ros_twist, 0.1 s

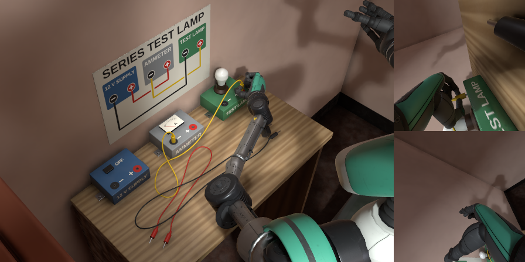R 511 -148 504, 86 50 12, 51 -80 -32, 96, tips 15 -12 123, 21 106 124, 4 106 125, -13 107 122, -28 104 102. L 780 18 71, 85 40 -35, -45 89 -5, 0, tips 16 -35 106, 19 -56 108, 6 -46 62, -10 -43 56, -22 -42 51. Base. Camera -260 510 1153, 62 -20 -76, -32 -95 -1

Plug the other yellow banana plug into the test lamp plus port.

right_twist: {linear: {x: 0.000, y: 0.000, z: 0.000}, angular: {x: 0.00, y: 0.00, z: 0.00}}
right_gripper: {position: 0.096}
right_thumb: {thumb_x: 0.000, thumb_y: 0.000, thumb_z: 0.000}
right_index: {index_x: 0.000, index_y: 0.000, index_z: 0.000}
right_middle: {middle_x: 0.000, middle_y: 0.000, middle_z: 0.000}
right_ring: {ring_x: 0.000, ring_y: 0.000, ring_z: 0.000}
right_little: {little_x: 0.000, little_y: 0.000, little_z: 0.000}
left_twist: {linear: {x: 0.001, y: 0.004, z: -0.038}, angular: {x: 0.00, y: 0.00, z: 0.00}}
left_gripper: {position: 0.000}
left_thumb: {thumb_x: 0.000, thumb_y: 0.000, thumb_z: 0.000}
left_index: {index_x: 0.000, index_y: 0.000, index_z: 0.000}
left_middle: {middle_x: 0.000, middle_y: 0.000, middle_z: 0.000}
left_ring: {ring_x: 0.000, ring_y: 0.000, ring_z: 0.000}
left_little: {little_x: 0.000, little_y: 0.000, little_z: 0.000}
cmd_vel: {linear: {x: 0.000, y: 0.000}, angular: {z: 0.00}}
